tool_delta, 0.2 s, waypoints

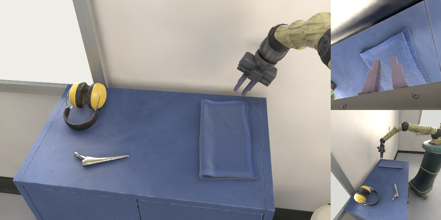R 210 725 851, -41 91 8, 84 42 -34, 18. Camera 811, -4 69 73, 100 5 0

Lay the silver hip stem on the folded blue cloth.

R472472505498501513504
